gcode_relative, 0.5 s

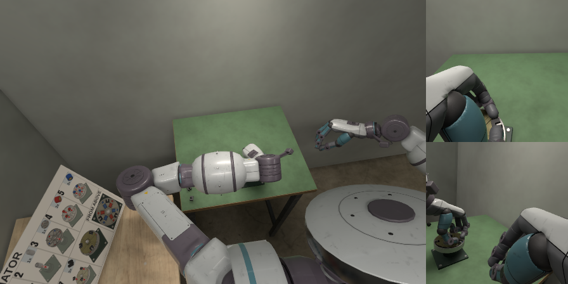R 564 -222 185, -8 50 -86, 75 60 28, 0, tips 20 51 152, 30 65 154, 5 64 154. L 588 16 81, 17 -32 -93, -86 -52 2, 6, tips 24 -38 134, 27 -73 136, 9 -55 85. Base. Camera 45 285 1029, 58 -8 -81, -13 -99 0

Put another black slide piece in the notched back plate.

T2 G91 G1 X0.0 Y0.0 Z0.0 A0.0 B0.0 C0.0 S13.8
T2 M100 (thumb) -0.1 4.0 0.0
T2 M100 (index) -1.0 -8.8 -1.0
T2 M100 (middle) 0.0 0.2 7.4
